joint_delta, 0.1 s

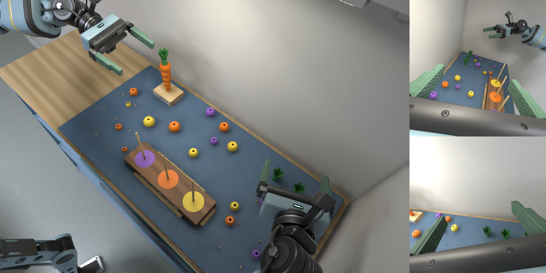R joints 87 37 -50 66 -81 42 -37, 743 -221 258, 68 66 -32, 69 -72 -1, 110. L joints 87 66 -61 104 -48 35 -50, 558 218 303, 47 -86 -22, -88 -48 0, 110. Torso joints 465. Base. Camera 449 -342 774, 27 47 -84, 88 -47 3

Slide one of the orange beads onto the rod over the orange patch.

R530518506539483500532500 L512511538526477504530500 T477 B500500500
